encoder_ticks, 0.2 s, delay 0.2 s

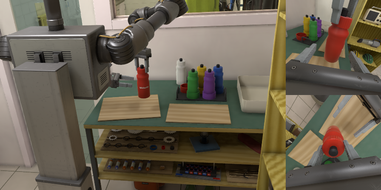R joints 113 32 -115 116 -71 12 -162, 478 -227 275, -1 0 -100, 44 90 -1, 57. L joints 64 15 -109 97 14 -6 -117, 471 -158 200, 19 -97 -17, -98 -19 0, 96. Torso joints 925. Base. Camera -1033 -645 830, 88 25 -41, 24 -97 -7
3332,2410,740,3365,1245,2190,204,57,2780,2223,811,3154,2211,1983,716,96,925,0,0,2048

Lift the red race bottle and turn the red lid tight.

3331,2398,745,3361,1247,2192,195,48,2780,2224,811,3154,2212,1984,716,96,925,0,0,2048
